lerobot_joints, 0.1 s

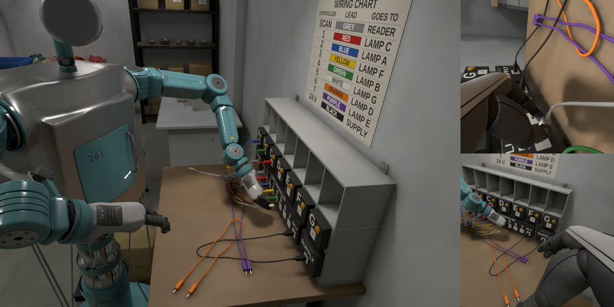R joints 69 83 -64 129 111 -46 10, 362 -199 296, -24 46 -85, 82 57 8, 96, tips 15 -12 123, 21 106 124, 4 106 125. L joints 83 56 -123 101 -13 -27 51, 534 293 60, 58 33 -75, -49 87 1, 2, tips 16 -35 124, 16 -58 126, 7 -45 63. Torso joints 357. Base. Camera 683 -537 692, -30 84 -46, 93 36 3
{"right_j1.pos": 68.5, "right_j2.pos": 82.7, "right_j3.pos": -64.1, "right_j4.pos": 128.6, "right_j5.pos": 111.1, "right_j6.pos": -45.6, "right_j7.pos": 10.2, "right_grip.pos": 100, "right_thumb_x.pos": 15.1, "right_thumb_y.pos": -12.0, "right_thumb_z.pos": 123.1, "right_index_x.pos": 21.2, "right_index_y.pos": 105.6, "right_index_z.pos": 124.2, "right_middle_x.pos": 4.1, "right_middle_y.pos": 106.3, "right_middle_z.pos": 125.3, "left_j1.pos": 83.2, "left_j2.pos": 55.7, "left_j3.pos": -122.9, "left_j4.pos": 100.6, "left_j5.pos": -13.2, "left_j6.pos": -27.2, "left_j7.pos": 50.8, "left_grip.pos": 2, "left_thumb_x.pos": 15.6, "left_thumb_y.pos": -34.9, "left_thumb_z.pos": 124.1, "left_index_x.pos": 15.7, "left_index_y.pos": -58.1, "left_index_z.pos": 125.6, "left_middle_x.pos": 6.9, "left_middle_y.pos": -45.0, "left_middle_z.pos": 62.8, "t1.pos": 357.1, "forward.pos": 0.0, "left.pos": 0.0, "turn_left.pos": 0.0}

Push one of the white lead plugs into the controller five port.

{"right_j1.pos": 68.5, "right_j2.pos": 82.7, "right_j3.pos": -64.1, "right_j4.pos": 128.7, "right_j5.pos": 111.1, "right_j6.pos": -45.6, "right_j7.pos": 10.3, "right_grip.pos": 100, "right_thumb_x.pos": 15.0, "right_thumb_y.pos": -12.0, "right_thumb_z.pos": 123.1, "right_index_x.pos": 21.2, "right_index_y.pos": 105.6, "right_index_z.pos": 124.3, "right_middle_x.pos": 4.0, "right_middle_y.pos": 106.3, "right_middle_z.pos": 125.3, "left_j1.pos": 83.0, "left_j2.pos": 55.5, "left_j3.pos": -122.7, "left_j4.pos": 100.1, "left_j5.pos": -13.5, "left_j6.pos": -26.9, "left_j7.pos": 51.0, "left_grip.pos": 0, "left_thumb_x.pos": 16.6, "left_thumb_y.pos": -42.0, "left_thumb_z.pos": 122.1, "left_index_x.pos": 16.9, "left_index_y.pos": -49.6, "left_index_z.pos": 122.7, "left_middle_x.pos": 6.8, "left_middle_y.pos": -45.0, "left_middle_z.pos": 62.8, "t1.pos": 357.1, "forward.pos": 0.0, "left.pos": 0.0, "turn_left.pos": 0.0}
